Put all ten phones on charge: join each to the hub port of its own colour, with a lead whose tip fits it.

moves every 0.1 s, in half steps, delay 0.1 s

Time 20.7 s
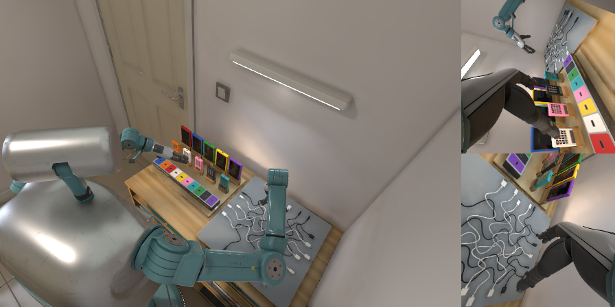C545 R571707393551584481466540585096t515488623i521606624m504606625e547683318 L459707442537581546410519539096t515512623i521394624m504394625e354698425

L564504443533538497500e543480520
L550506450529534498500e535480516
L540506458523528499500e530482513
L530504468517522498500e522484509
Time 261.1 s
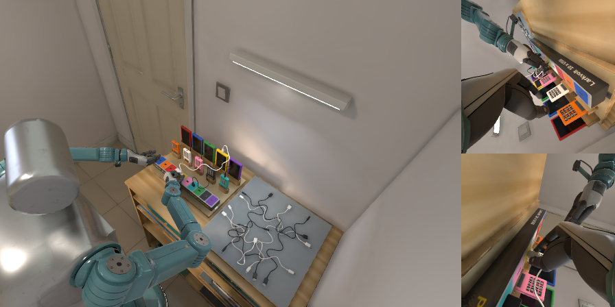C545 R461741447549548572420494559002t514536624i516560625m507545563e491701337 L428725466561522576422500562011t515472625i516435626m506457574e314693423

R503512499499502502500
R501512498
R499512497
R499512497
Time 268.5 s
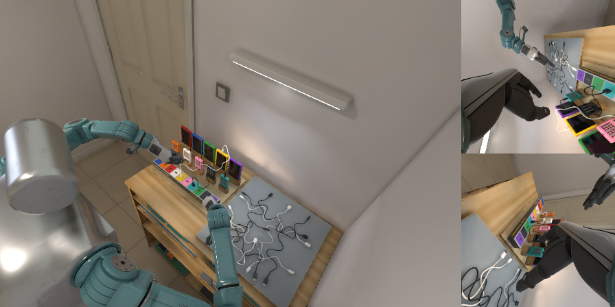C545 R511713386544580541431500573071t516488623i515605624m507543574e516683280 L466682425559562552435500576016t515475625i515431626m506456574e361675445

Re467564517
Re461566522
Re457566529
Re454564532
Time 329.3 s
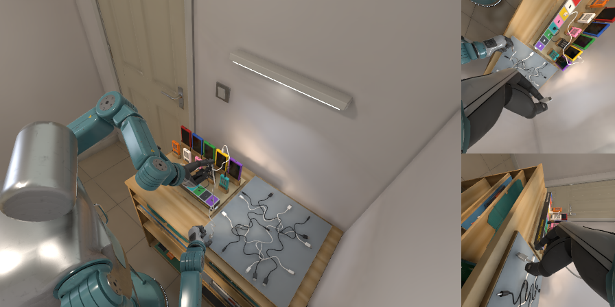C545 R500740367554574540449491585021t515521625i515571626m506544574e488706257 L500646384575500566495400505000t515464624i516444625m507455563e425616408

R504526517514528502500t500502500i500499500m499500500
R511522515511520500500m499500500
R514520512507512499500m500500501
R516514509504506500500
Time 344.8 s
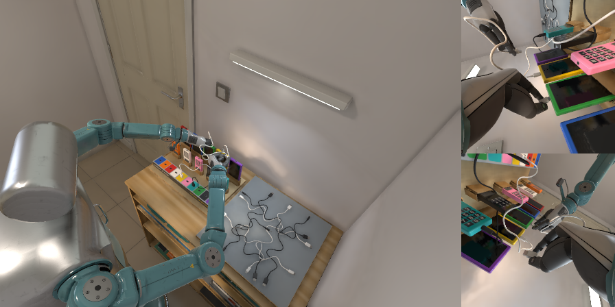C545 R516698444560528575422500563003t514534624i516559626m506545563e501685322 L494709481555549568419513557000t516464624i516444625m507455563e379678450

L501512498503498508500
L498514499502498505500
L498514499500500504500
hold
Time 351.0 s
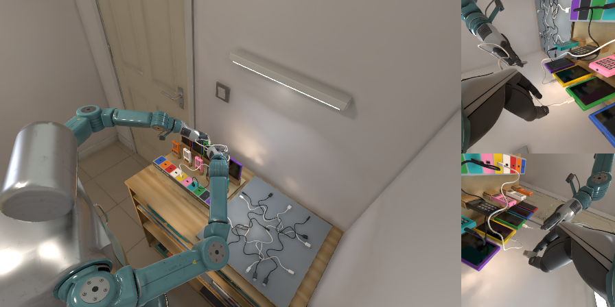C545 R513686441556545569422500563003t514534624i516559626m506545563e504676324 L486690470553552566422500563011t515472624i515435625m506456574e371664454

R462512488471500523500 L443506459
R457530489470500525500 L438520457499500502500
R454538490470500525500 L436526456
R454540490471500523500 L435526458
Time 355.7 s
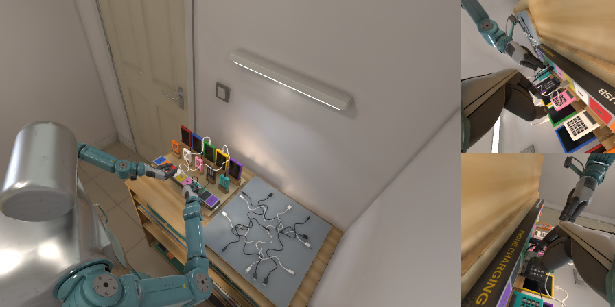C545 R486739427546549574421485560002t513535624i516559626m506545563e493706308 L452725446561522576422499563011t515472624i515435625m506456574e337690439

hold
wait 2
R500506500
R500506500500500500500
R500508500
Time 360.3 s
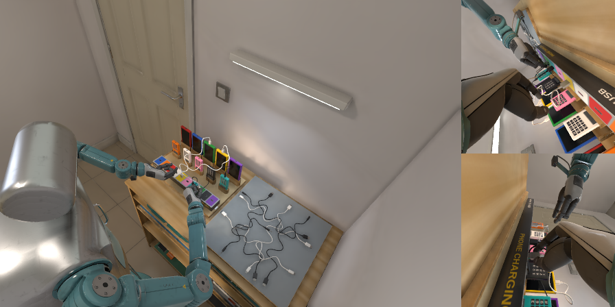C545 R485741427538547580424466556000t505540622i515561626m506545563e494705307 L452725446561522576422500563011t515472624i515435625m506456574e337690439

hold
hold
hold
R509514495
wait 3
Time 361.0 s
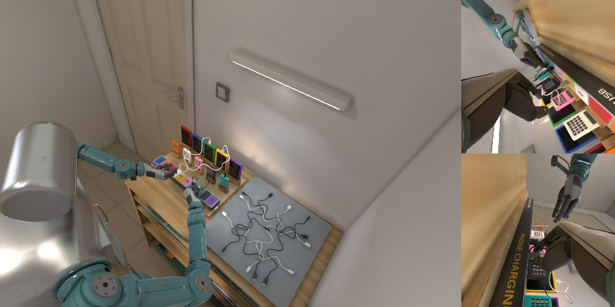C545 R486741427538547580425466556000t505540622i515561627m506545563e493706307 L452725446561522576422500563011t515472624i515435625m506456574e337690439

R509514495
R509514493
hold
hold
hold
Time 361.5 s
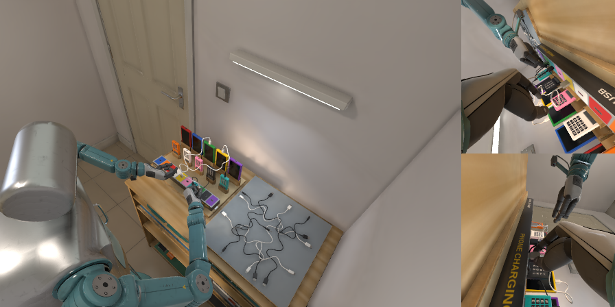C545 R486741427538547580425466556000t505540622i515561627m506545563e493706307 L452725446561522576422500563011t515472624i515435625m506456574e337690439

R510516496
hold
R511516494
hold
hold
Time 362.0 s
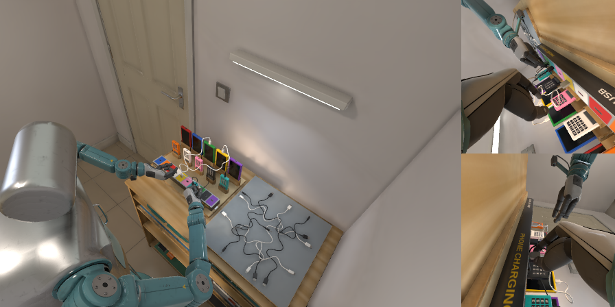C545 R486741427538547580425466556000t505540622i515562627m506545563e494705307 L452725446561522576422500563011t515472624i515435625m506456574e337690439

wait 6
R511516494
hold
R511518494
hold
hold
R505510498
R502504501t512520492i506469486m500500502
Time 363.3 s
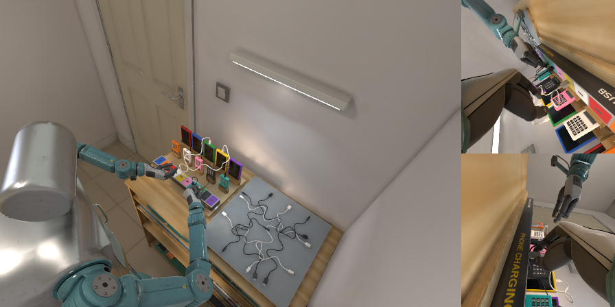C545 R486742427538547580425466556000t505541621i515562627m506545563e494705307 L452725446561522576422500563011t515472624i515435625m506456574e337690439

R502502501t511502500i502488495m500499505
Rt510489502i500502498m500497508
R500498500492502488500t509488502i499505499m500499508
R496492500485502479500t508490501
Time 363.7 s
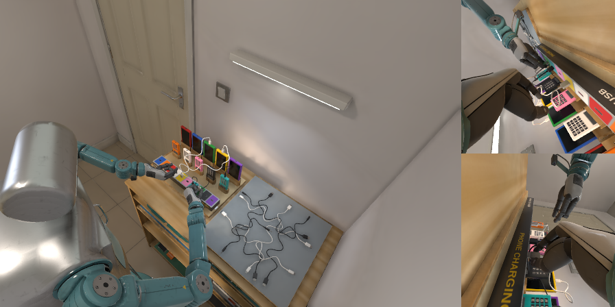C545 R486741427539548579425468557005t512533623i515563625m507543569e493706307 L452725446561522576422499563011t515472624i515435625m506456574e337690439

R495482502485502474500t502495501i499504500m500501503
R495480502485504474500t500499500i500501500m500500502
R497482503485504472500t499501500
R497482501487504475500i500499500
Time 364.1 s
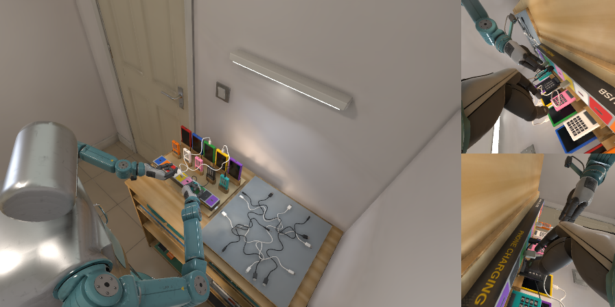C545 R485738427550548572422489561013t516527624i515567625m507543574e491708308 L452725446561522576422499563011t515472624i515435625m506456574e337690439

R497488501491502485500
R500496500496500494500
hold
hold
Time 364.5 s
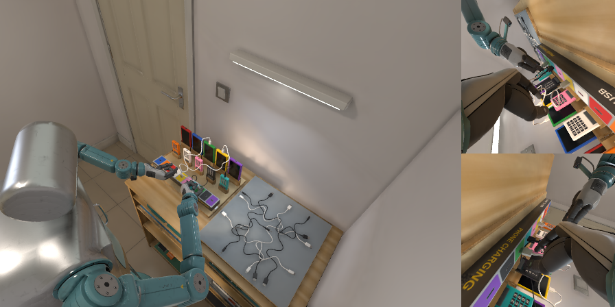C545 R485736427555547569422501562012t516527624i515566625m507543574e490708309 L452725446561522576422499563011t515472624i515435625m506456574e337690439

hold
hold
hold
hold
hold
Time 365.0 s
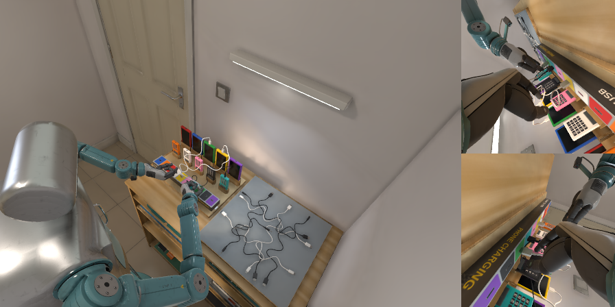C545 R485736427555547569422500562012t516527624i515566625m507543574e490708309 L452725446561522576422499563011t515472624i515435625m506456574e337690439

R497500503504502506500t499501500i500498500
R495500507507502509500t499504500i500495500
R496502505506500507500
Rt500504500i501495500
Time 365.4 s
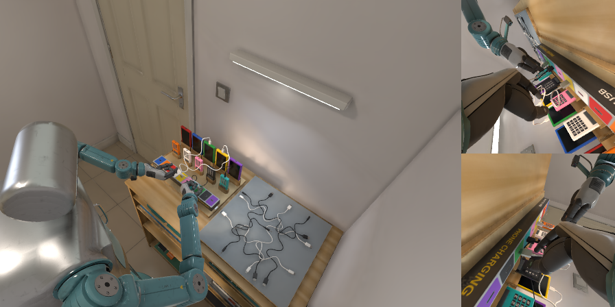C545 R485736428554547570422496563010t515529624i515564625m507543574e489709309 L452725446561522576422499563011t515472624i515435625m506456574e337690439

R504504495501500503500t500504500i500495500
R508506490503500503500t500504500i500495500
R506508490504500506500t500504500i500496500
R505512493505500509500t500504500
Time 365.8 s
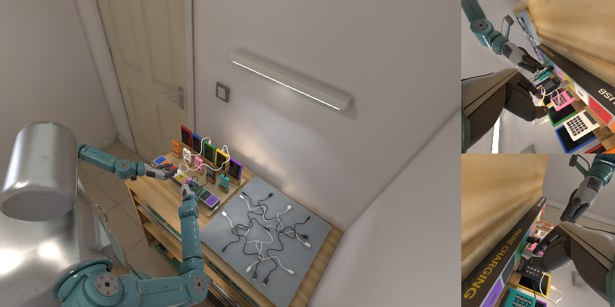C545 R485737427553547571422493563002t515534624i516558626m507543574e489709308 L452725446561522576422499563011t515472624i515435625m506456574e337690439

R503516497507500509500t501509497i502488496m500500499
R503520497507502509500t502519493i504476491m500500497
R506524496505502509500t503523490i505472487
R506526496501500507500t503519492i504474489m500500497
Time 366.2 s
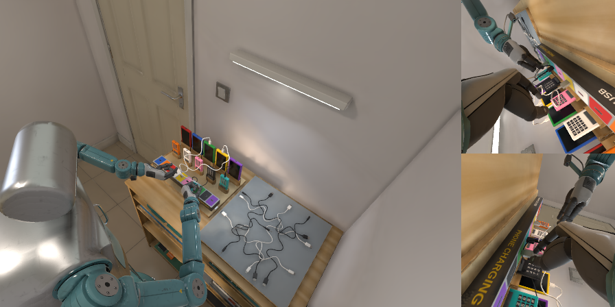C545 R485737427550545574423484562000t514538623i516558626m507543573e489710306 L452725446561522576422499563011t515472624i515435625m506456574e337690439

R509530495t504512495i502479491m500500497
R509530495t505510496i502481492m500500497
Rt506507498i503483494m500500497
Rt506505499i503486495m500500497
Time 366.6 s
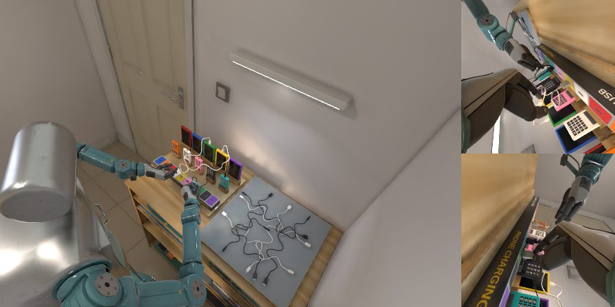C545 R485738427548544576423479560000t510543622i516556626m507543569e489710306 L452725446561522576422499563011t515472624i515435625m506456574e337690439

Rt505503500i502487496m500500497
Rt505501501i502489497m500500497
Rt505499501i501491497m500501498
Rt505498501i501491497
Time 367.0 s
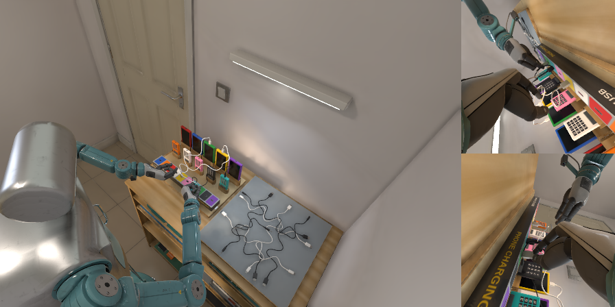C545 R485738427548544576423479560000t510543622i516558627m507544565e489710306 L452725446561522576422500563011t515472624i515435625m506456574e337690439

Rt505497501i501492498m500500502
Rm500500503
R509524495t505496502i501493498m500500504
R507516499490502494500i501493498m500500504
R506508502486502488500t505496502
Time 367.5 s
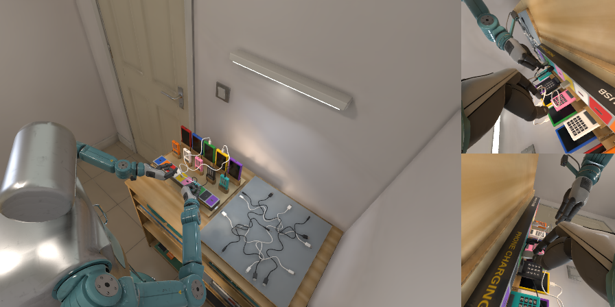C545 R485738427548544576423479560000t510543622i516558627m507544567e489710306 L452725446561522576422500563011t515472624i515435625m506456574e337690439

R508506501487502490500m500500503
R510506498492502494500i501495499
R510508496
R510510496
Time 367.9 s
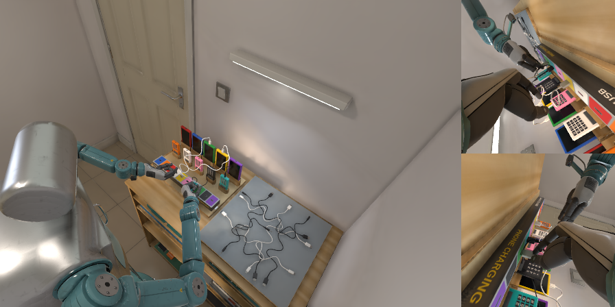C545 R485737427551546573422488562000t513540623i516557626m507544571e489710307 L452725446561522576422499563011t515472624i515435625m506456574e337690439

R508514497498500504500m499500501
R508520497501500507500
R506524496503502508500
R505528493503502508500
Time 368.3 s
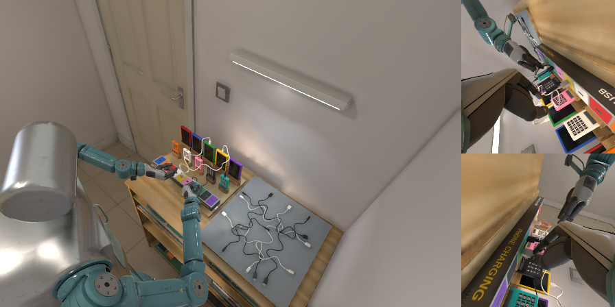C545 R486737427550546574422485561000t513540624i516557627m506544572e490709307 L452725446561522576422499563011t515472624i515435625m506456574e337690439

R504530495
R504532495497500503500
R504532495
R507530494
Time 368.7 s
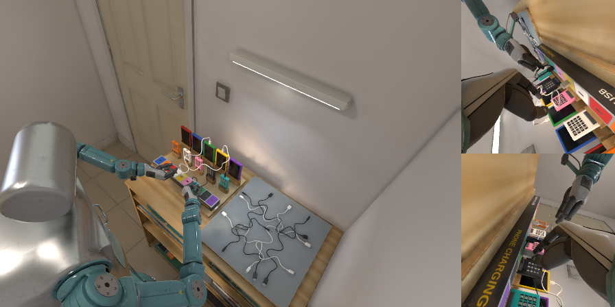C545 R486738426548544576423480561000t511540623i515559627m506544572e489710306 L452725446561522576422499563011t515472624i515435625m506456574e337690439

R509524495496502500500
hold
hold
R503512499488502493500i502488497
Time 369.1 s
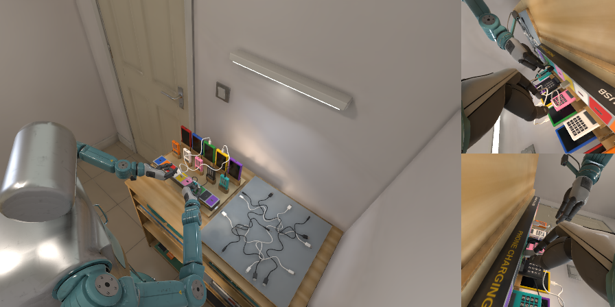C545 R485739426547544576423479560000t515539624i515563628m506544572e489710305 L452725446561522576422500563011t515472624i515435625m506456574e337690439

R499502502484502487500
R501500503486502488500
R505502498
hold
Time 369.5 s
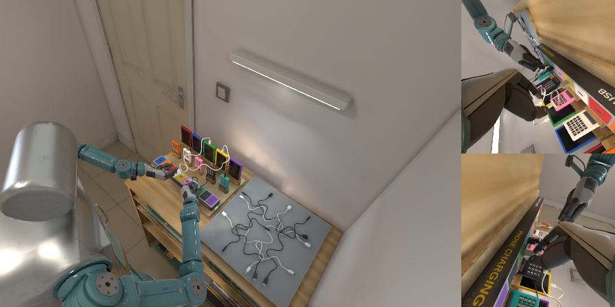C545 R485738427551546573423487562000t515537624i515560627m506544572e489710307 L452725446561522576422500563011t515472624i515435625m506456574e337690439

R507506494
R506514496502500505500
R507520494505500509500
R507526494505502509500
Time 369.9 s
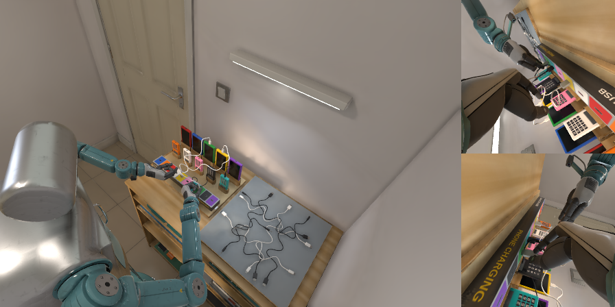C545 R485738427550546573423486562000t515537624i515560627m506544572e489710306 L452725446561522576422500563011t515472624i515435625m506456574e337690439

R507530494501502507500
R508532492
R509534493
R509532493
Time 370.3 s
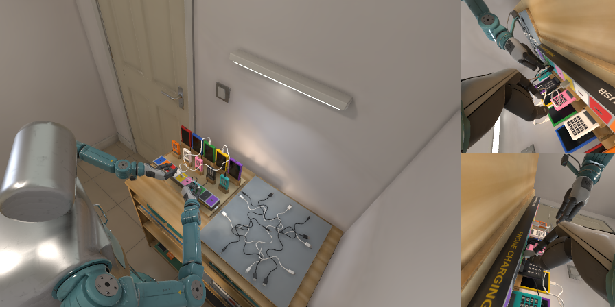C545 R485739426548545576423479561001t515538624i515563628m506544572e489711305 L452725446561522576422500563011t515472624i515435625m506456574e337690439

hold
L502502501
hold
hold
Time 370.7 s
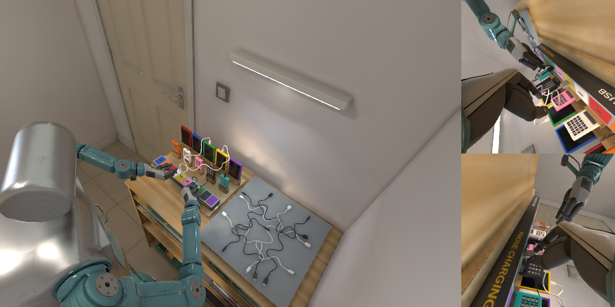C545 R485739426548544576423478560001t515538624i515564628m506544572e488711305 L452725446561522576422499563011t515472624i515435625m506456574e337690439

hold
hold
R504514500486502492500
R503500503482502486500
R505498504486502488500
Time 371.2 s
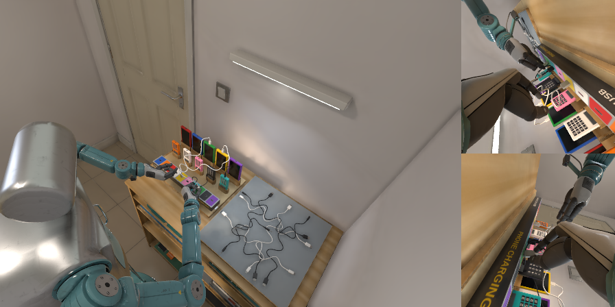C545 R485738427550546574423485562000t515538624i515562627m506544572e489710306 L452725446561522576422500563011t515472624i515435625m506456574e337690439

R509502499
R510504498
R510508496
R509514495500500504500
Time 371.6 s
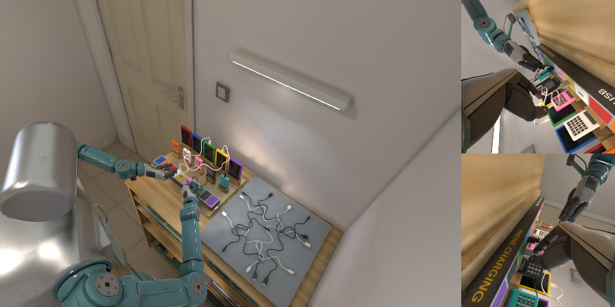C545 R486737427551546572423488562000t515537624i515560627m506544572e489710307 L452725446561522576422500563011t515472624i515435625m506456574e337690439

R507522494505500509500
R508526492505502509500
R508530492501502507500
R508534492
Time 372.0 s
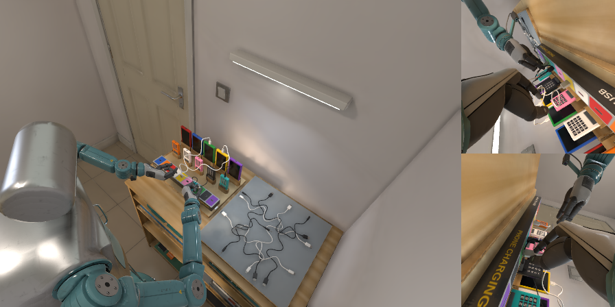C545 R485738426548545575423480561000t515538624i515562628m506544572e489710306 L452725446561522576422500563011t515472624i515435625m506456574e337690439

R509534493
R509532493
hold
Rt500499500i502489497m500500502
